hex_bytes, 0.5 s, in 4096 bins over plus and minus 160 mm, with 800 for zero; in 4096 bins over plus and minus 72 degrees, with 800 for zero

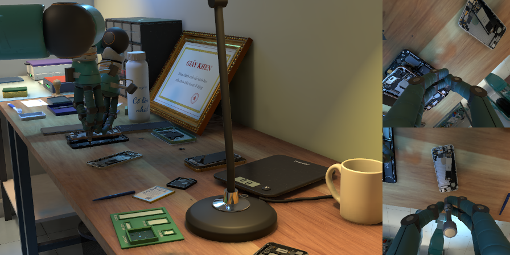R -245 285 1186, 0 100 -1, 63 0 -78, 4, tips 0 -11 145, 12 10 146, -12 11 146. L -250 339 1356, -20 95 -24, -34 -29 -89, 0, tips 0 5 145, 12 -3 147, -12 -5 146. Base. Camera 391, -1 25 97, 100 2 0

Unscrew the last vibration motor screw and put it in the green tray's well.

85E72197D800800800FFF800800800800800800800800800800800800800800800FFF800800800800800800800800800800800800
